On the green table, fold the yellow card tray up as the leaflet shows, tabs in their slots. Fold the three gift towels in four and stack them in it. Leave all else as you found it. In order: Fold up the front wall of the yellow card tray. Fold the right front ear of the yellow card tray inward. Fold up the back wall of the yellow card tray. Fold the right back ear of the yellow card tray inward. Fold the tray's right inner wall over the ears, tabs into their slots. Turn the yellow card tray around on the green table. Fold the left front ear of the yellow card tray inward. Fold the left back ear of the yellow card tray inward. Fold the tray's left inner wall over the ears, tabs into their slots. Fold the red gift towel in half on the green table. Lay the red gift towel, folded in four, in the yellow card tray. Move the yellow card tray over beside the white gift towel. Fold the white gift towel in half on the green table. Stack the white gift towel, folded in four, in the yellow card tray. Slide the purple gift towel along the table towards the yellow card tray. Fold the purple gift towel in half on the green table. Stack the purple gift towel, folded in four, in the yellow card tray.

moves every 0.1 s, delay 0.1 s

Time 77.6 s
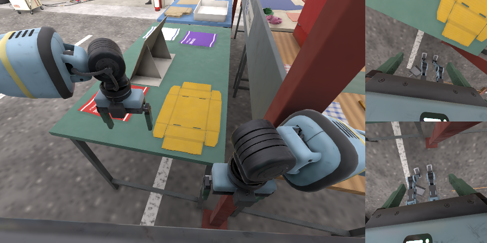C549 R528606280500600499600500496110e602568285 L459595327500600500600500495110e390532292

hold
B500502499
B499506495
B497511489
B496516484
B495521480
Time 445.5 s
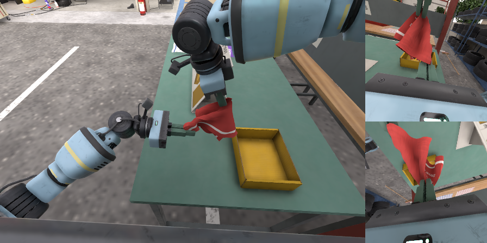C549 R527575334538592508505489599003e570507293 L507595325599510496496503400002e402602270

R496502502500498514500 L480474506505499509500
R496503502501498515500 L482472506506499509500
R496503502501498515500 L484472506506500510500
R496502502500499514500 L487473506506499510500
R496502502500499514500 L489475506506498510500
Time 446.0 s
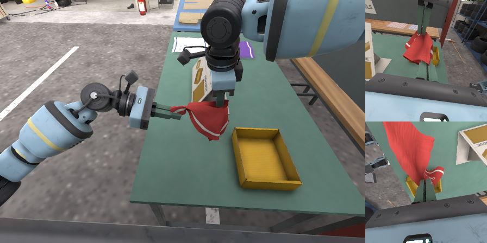C549 R525577335512599510505489599003e583510292 L497580329596529500496513401002e391587277

R496502502501498514500 L490477506507498510500
R497502502501498514500e521509495 L492477505507498510500
R498503502500498514500 L493478505507498510500
R497502502501498514500 L494479505507498510500
R497503502501499514500 L495481505506498509500
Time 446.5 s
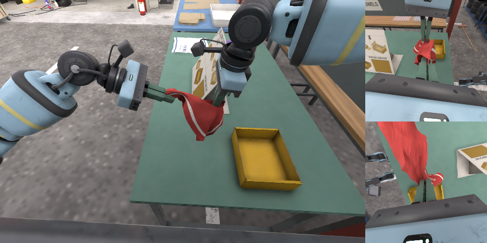C549 R522578336484598511504490599003e595516290 L492568332588547508496525403002e387573283

R497502503501499513531 L496482504506498508500
R499502501500499507500 L498489502504499505500
R500502500 L499496501
L499500500500500500500
hold
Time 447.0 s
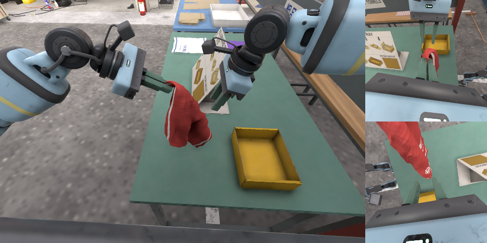C549 R521579337470595512505489599034e602521288 L491562333583554514496531405002e387565287

hold
R502497500500500500505 L500499500501499501500
R507482497e505490494 L500495502503498504500
R512468495499502501500e509486490 L499491503505496508500
R513476496496508502500e510490490 L499489503505495510500
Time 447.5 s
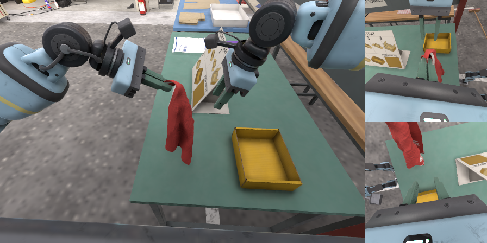C549 R523573336470595512505490599039e603520287 L491561333580557517497533406002e387564287

R513494498493513504500 L500489503506494510500
R512502499491515505500 L500490505506494510500
R512503499491515504500 L499490505506495509500
R511503499492515504500 L499489504506495509500
R510504499492515504500 L499489503506494510500
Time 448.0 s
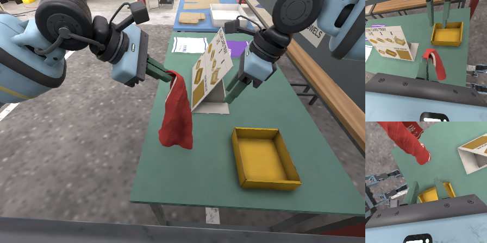C549 R530570335465594507530504595039e608519283 L490555336566568532499543410002e390554292

R510505499492515504500 L499490503506494510500
R510506500492515505500e509503494 L500490504506495510500
R510506500492515505500 L500491504506495509500
R509505500492515504500 L500490504506495509500
R508506500492515504500 L500491503506495510500
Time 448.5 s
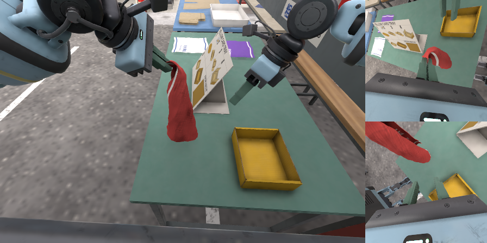C549 R535573335459591503555522581039e613521280 L490550338549574546500553415002e396545296

R507506500492515504500 L500491504506494510500
R506506500491515505500 L500491504506495510500
R505505500491515505500 L500491503506497510500
R505505499491515504500e506502495 L500492503505500511500
R505505499491514504500e506500494 L501492503505501511500
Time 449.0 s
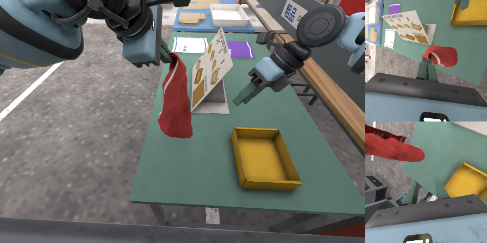C549 R539576335452588501572539557039e617524277 L490545339530576557495561421002e403535299

R504506500491514505500 L501492503505502511500
R504506500491515505500 L502492503505502511500
R504507500491514504500 L502493504505502511500
R503506500491514504500 L502492503506502511500
R503507500491514505500 L503493503506502511500
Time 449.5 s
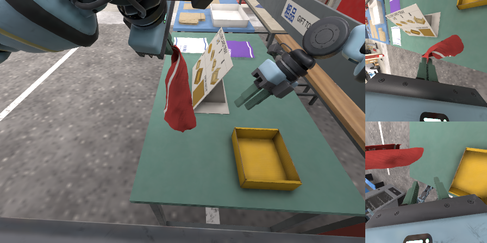C549 R541579335445584501581552528039e620526275 L491541342516575564479566428002e409528301

R503507499491514505500 L503493503505501511500
R502507500491515505500 L503493503505502511500
R501506500492514504500 L503494503505502510500
R501504500495508502500 L502497502503501506500
hold
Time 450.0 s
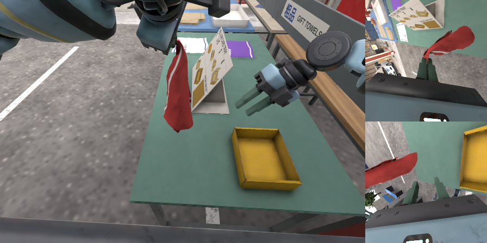C549 R542583334439579503579561497039e623529273 L493537343504571570464566435002e416521301

hold
hold
hold
hold
hold
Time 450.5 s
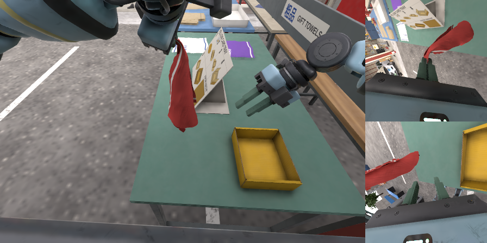C549 R542583335439579503579561496039e623530273 L493537343503571570463566435002e417521301

hold
hold
hold
hold
R496501503506497503500e501501499
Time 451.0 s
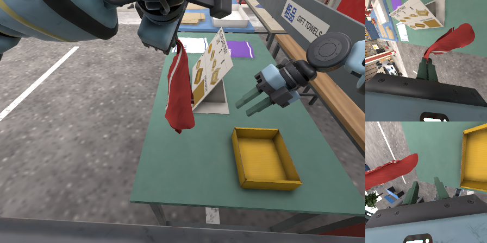C549 R542583335439579503579561496039e623530273 L493537343503571570463566435002e417521301

R492502505511494505497
R491502506513493505500
R490502506513493505500
R490502506514493505500
R491501507514493506500
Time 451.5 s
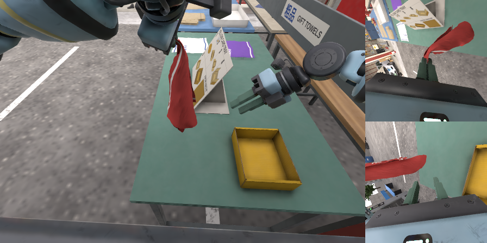C549 R538584337432572511573566518036e624533272 L493537343503571570463566435002e417521301

R491501506513493506500
R491502506513493505497
R491501506514492505500
R491501506514493506500
R491501505513493506500
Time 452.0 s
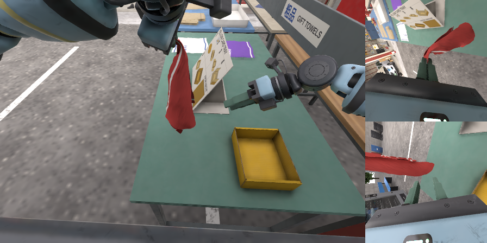C549 R533585341423561518561564546033e625541272 L493537343503571570463566435002e417521301

R491502505513493505500e498513502
R490501506513493505500
R490501505513493505496
R491501505513493506500
R492501505514493506500
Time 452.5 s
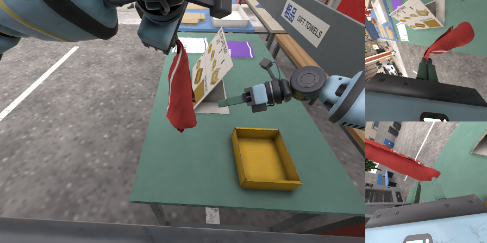C549 R528586344415548521548556568029e623549273 L493537343503571570463566435002e417521301

R491501505514493505500
R491501505513493505500
R491501504513493506500
R491502504514493506496
R491501504514493505500e489518504
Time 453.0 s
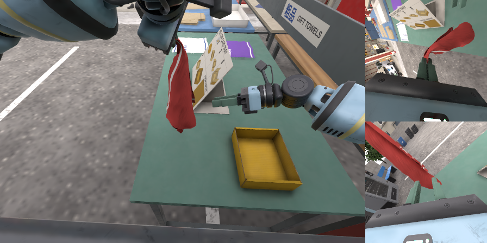C549 R523586346407533519532540586029e620561274 L493537343503571570463566435002e417521301

R491501505513493505496e488516505
R491501505513493505500
R491502504514493505500 L500500500
R491500504514493506500
R492501503513493506497e481522504
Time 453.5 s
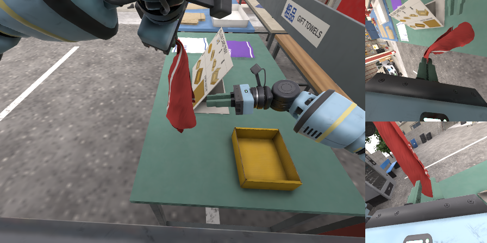C549 R518587348403520512516518597025e613571276 L493537343503571570463566435002e417521301

R492502503513493505500e480520505
R492502503513493504500
R495501503508496503500
hold
hold
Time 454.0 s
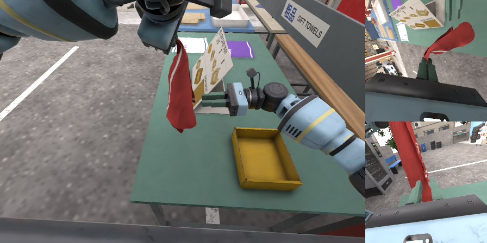C549 R514588350401510504504500600022e604580279 L493537343503571570463566435002e417521301

hold
hold
R493500502
R487501504
R483501503
R484501502
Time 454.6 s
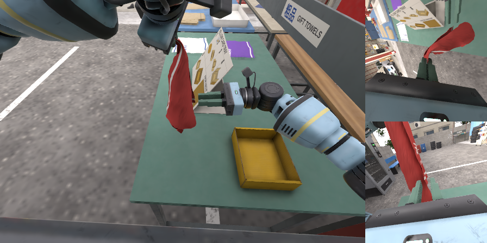C549 R510588351401510505505500600022e601580280 L493537343503571570463566435002e417521301

R484500501
R486500501
R491500500
R497500500
hold
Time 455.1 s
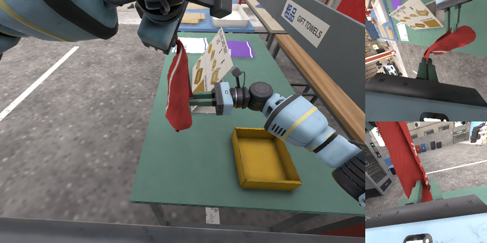C549 R504588351401510505505500600022e597581282 L493537343503571570463566435002e417521301

R500500500500500500478
hold
hold
hold
hold
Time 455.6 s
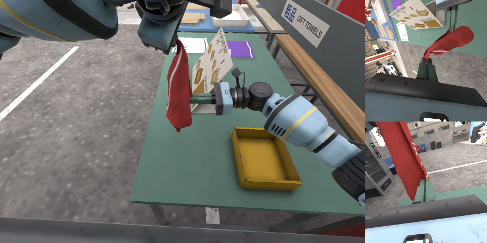C549 R504588351401510505505500600002e597581282 L493537343503571570463566435002e417521301

hold
hold
hold
hold
hold
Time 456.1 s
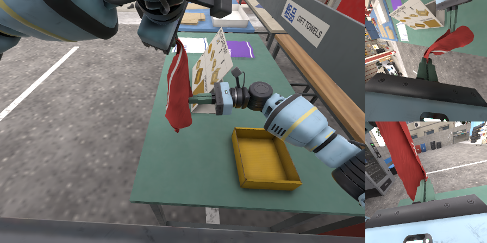C549 R504588351401510505505500600002e597581282 L493537343503571570463566435002e417521301

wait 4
R507499496499502495500 L496503500497501499500
R513498493499504490500e526481496 L491507499495501497500
R515497492499505488500 L490508499494501496500
R514498492499505488500 L490508499493502496500
R513497492499505488500 L490508501493502496500
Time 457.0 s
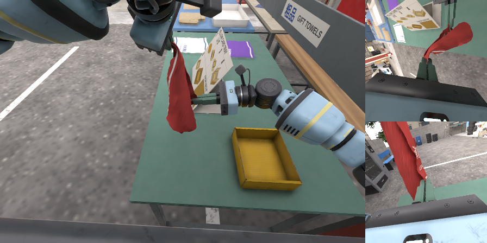C549 R508587349403522509510501600002e605574281 L490539343507575566465563431002e413523301

R512497491499505488500 L491509501493502496500
R512497491499505488500 L491509501493501496500
R511497490499505488500 L492508501493501496500
R509496490498505488500 L492508501493502496500
R508495490498505488500 L492508502494502496500e488506496
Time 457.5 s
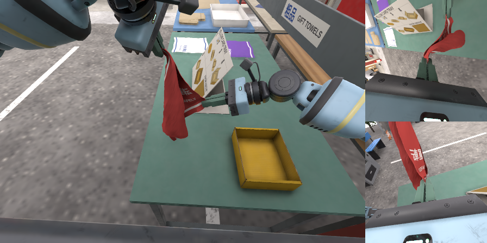C549 R515585344412543518519499598002e616561278 L485544343515582555467557424002e406528300

R507496490499505487500 L492508502494501496500
R505496489499505487500e505469500 L493509502493501497500
R504496488498505488500e503471501 L494510502493502497500
R503495489498505489500e501475501 L495508503494502497500
R502494488497507490500 L495509503495504501500
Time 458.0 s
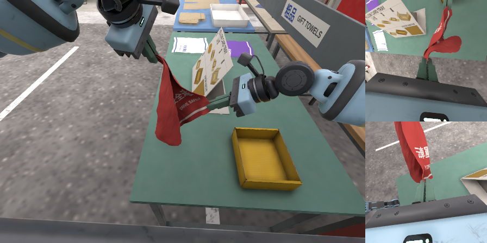C549 R518583338426563524528496596002e620545277 L481549344522587544468549419002e401532298

R501493487496508491500 L495509503496506505500
R500493486495508491500 L495510504496506506500
R500492485495509491500 L495510505496506506500
R499490484495509492500 L495511506497506507500
R499489484496509492500 L495511506497506507500
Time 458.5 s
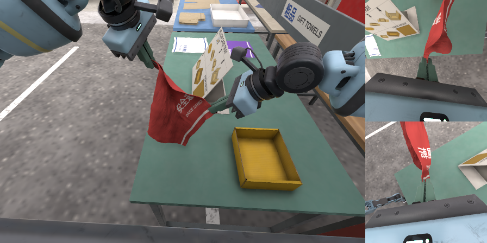C549 R519579331442576529541496591002e618533278 L478554346520592534457539419002e402534299

R498489484496509492500 L495511507497506507500
R498489484495509492500 L495511507497507507500
R497489484495509492500 L495511507497507507500
R496490484495509491500e484476506 L495510507497506506500
R496491484495509491500e481475506 L496509507497506506500
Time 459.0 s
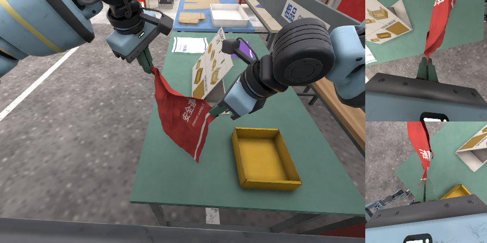C549 R518573322460586530555496583002e613523281 L475560350511596527443528423002e406534300

R496491485495509492500 L496509507496506507500
R495492486495509492500 L497509506496506507500
R495494487495509492500 L498509506497507507500
R494495488496509492500 L499506505497507507500
R493497488496509492500 L499505504497507506500
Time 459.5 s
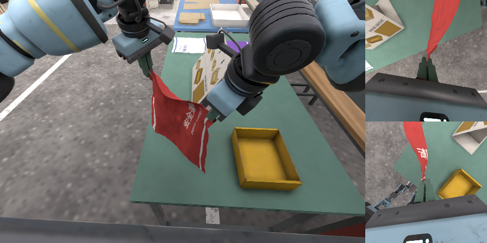C549 R515568314479594527568494573002e602512284 L474565354502598519431515429002e411534302

R493499489496510495500 L499504503499508505500
R491500490496512498500 L499504503501510503500
R489501491496512499500 L500504503502512502500
R487501491496512499500 L500504503502512502500
R484501490496512500500 L500504503502512502500
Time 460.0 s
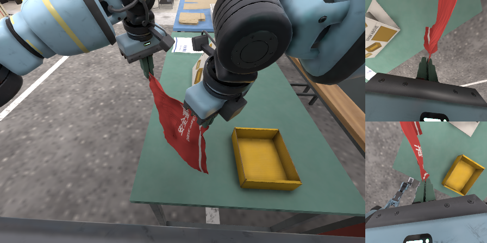C549 R511568308493597523581493558002e591506287 L473568356497598518419508442002e413534303

R482501490496512500500 L501504502502512502500
R480502491496512499500e474493505 L501503502502512502500
R478503491496513499500e472493504 L502503503502512502500
R476504491496513500500e471495504 L502503502502512502500
R475504491497512500500 L502503502502512502500
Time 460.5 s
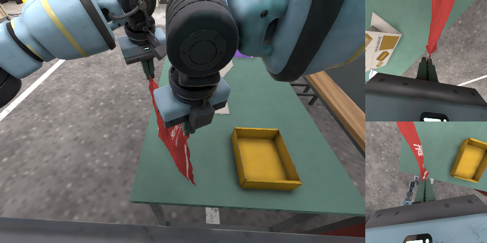C549 R500569303499599516592495538002e577503290 L474570357498597523408507462002e413535303

R475504492497512500500 L503501502503512502500
R474506492496512500500 L503502501502512502500
R472507493496512500500 L503501501502512502500
R473507494496511500500 L503501501502511501500
R484505496498507500500 L502500500501507501500
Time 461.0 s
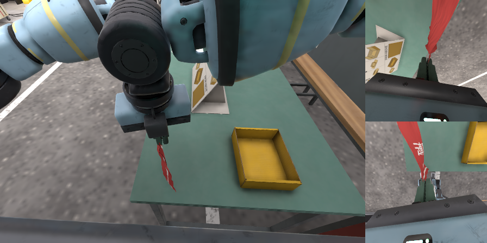C549 R486572299502600509599496516002e560504292 L475571358500596527401504485002e412535303

L501500500
hold
R501499501
hold
R499500500
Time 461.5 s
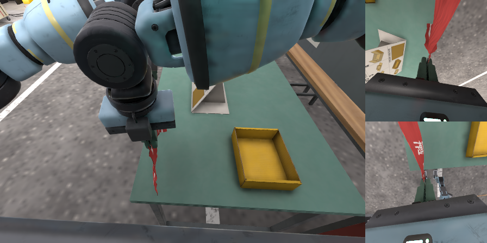C549 R482573298503600507599496510002e556504292 L476571358500596528400503491002e412535303

hold
hold
hold
hold
hold
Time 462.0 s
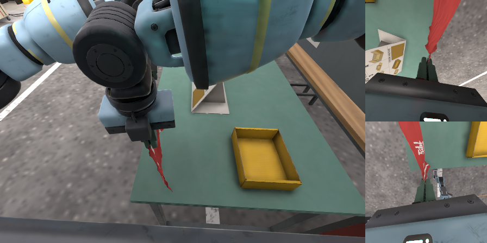C549 R482573298503600507599496510002e556504292 L476571358500596528400503491002e412535303

hold
hold
hold
hold
hold
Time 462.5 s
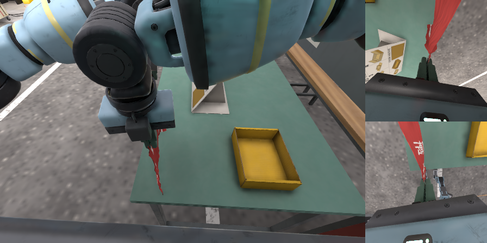C549 R482573298503600507599496510002e556504292 L476571358500596528400503491002e412535303

hold
hold
hold
hold
hold
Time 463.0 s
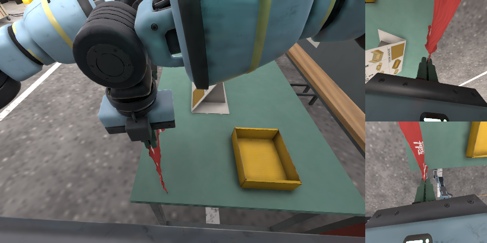C549 R482573298503600507599496510002e556504292 L476571358500596528400503491002e412535303

hold
hold
hold
hold
hold
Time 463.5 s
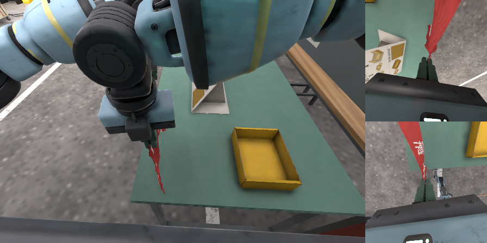C549 R482573298503600507599496510002e556504292 L476571358500596528400503491002e412535303

hold
hold
hold
hold
hold
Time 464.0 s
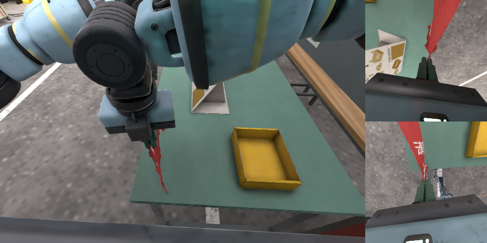C549 R482573298503600507599496510002e556504292 L476571358500596528400503491002e412535303

hold
hold
R501507505500500499500 L500507506500500499500
R502514509 L501515511500500498500
R503516509500501499500 L505518509500500498500
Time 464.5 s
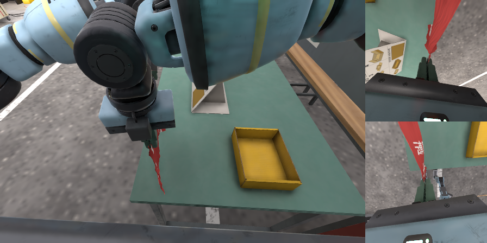C549 R482574299504600507599496510002e556505293 L476572359501596528401504490002e412536303

R506513506501501498500 L508514505501500498500
R512512502501500498500e506499500 L513512502501500498500
R517511501500500498500 L517511501501500498500
R519510502500500498500 L519510502501500498500
R519509502500500498500 L519508503500501498500
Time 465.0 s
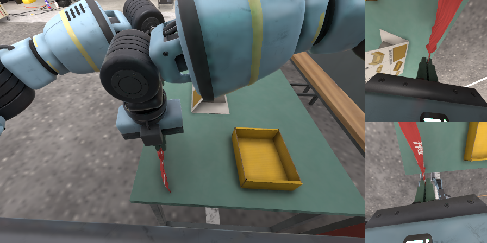C549 R487581301507599508599492509002e558507294 L482580362505596528401508490002e415540304

R519508502500500498500 L518508502500501498500
R519506501500500498500 L519507501500500498500
R519506502500500498500 L519506501500500498500
R520507502500500498500 L520506502
R519507502 L519507502501500498500
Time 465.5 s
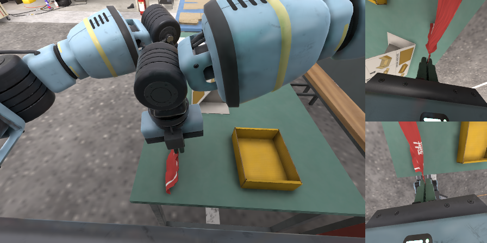C549 R498585302510599508599489510002e566508294 L492584363508596528401511491002e423543305

R517508501500501498500 L517509502
R516510501e509500499 L516510502500500498500
R516511502501500498500 L516511502
R516512502 L516512501500500499500
R516512502500500499500 L516512501501500498500
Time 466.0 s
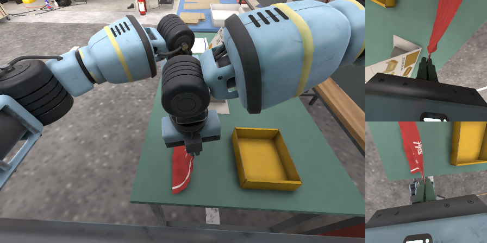C549 R507590303513599508599486510002e572509294 L501589364511595528401514490002e431545306

R516514501500500498500 L515514502
R515514501500500498500 L515514502500500498500
R514513501500500498500 L515513501
R514513502 L515513501501501499500
R514513502500501499500 L514514501501501499500
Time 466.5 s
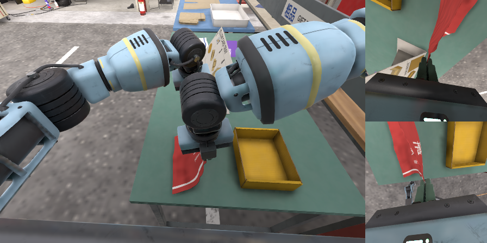C549 R516598303516598509598483510002e577512294 L510596364513595529402517490002e438549306

R515514501500501499500 L514514501500500498500
R514514501500500498500 L514513502
R514514501e505505500 L514514502500500499500
R513514501e506503499 L514515501501500499500
R513514502501500499500 L513514501501500499500
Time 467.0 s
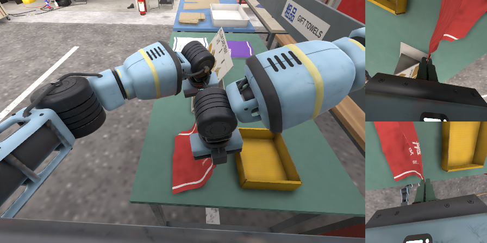C549 R524605304518598508598481509002e582516294 L518604365516594529402519491002e446553305

R513515501 L513515501500500498500
R514515501500500499500 L513516502
R513515502500500498500 L513514502
R512515501 L513514501501500499500
R512515501 L512516501
